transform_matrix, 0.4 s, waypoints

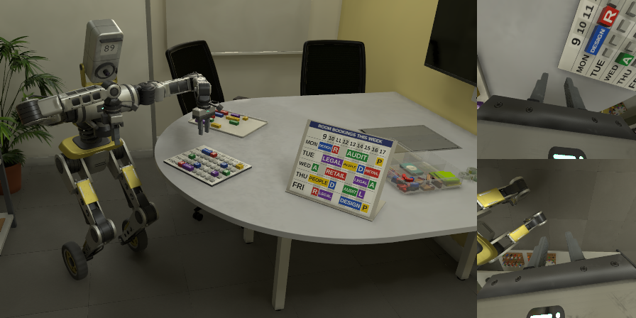R 329 -98 172, 0 0 -100, 97 -25 0, 35. L 303 376 81, 1 0 -100, 15 -99 0, 33. Base. Camera 1829 -867 896, -64 63 -44, 68 73 4
right matrix: 0.246 0.969 0.001 0.329 0.969 -0.246 0.003 -0.098 0.003 0.000 -1.000 0.172; gripper: 0.035
left matrix: 0.988 0.154 0.007 0.303 0.154 -0.988 -0.002 0.376 0.006 0.003 -1.000 0.081; gripper: 0.033
base: 0.000 0.000 0.000

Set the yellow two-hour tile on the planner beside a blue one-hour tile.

right matrix: 0.245 0.969 0.002 0.329 0.969 -0.245 0.002 -0.098 0.003 0.002 -1.000 0.172
left matrix: 0.980 0.197 0.005 0.216 0.197 -0.980 -0.002 0.496 0.004 0.003 -1.000 0.081
